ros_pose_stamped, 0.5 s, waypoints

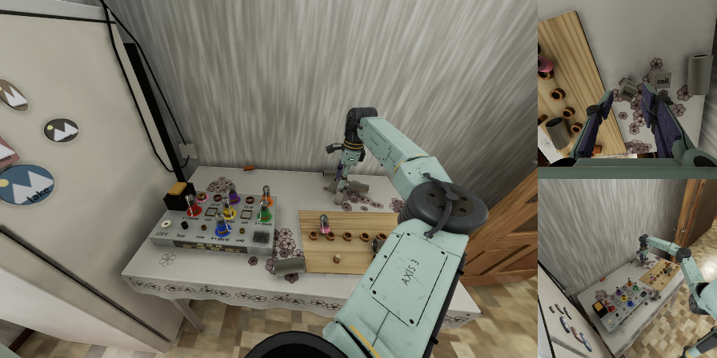R 869 -50 120, 0 0 -100, 100 7 0, 45. Base. Head 20 38. Camera 237 30 565, 74 27 -62, 34 -94 0
pose: {position: {x: 0.8690, y: -0.0505, z: 0.1202}, orientation: {x: -0.683, y: -0.731, z: 0.001, w: 0.003}}
gripper: {position: 0.0450}
base: {forward: 0.0000, left: 0.0000, turn_left: 0.000}
head: {pan: 0.350, tilt: 0.663}

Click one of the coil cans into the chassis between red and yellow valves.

pose: {position: {x: 0.8713, y: -0.0662, z: 0.1081}, orientation: {x: -0.808, y: -0.589, z: 0.002, w: 0.001}}
base: {forward: 0.0000, left: 0.0001, turn_left: 0.000}
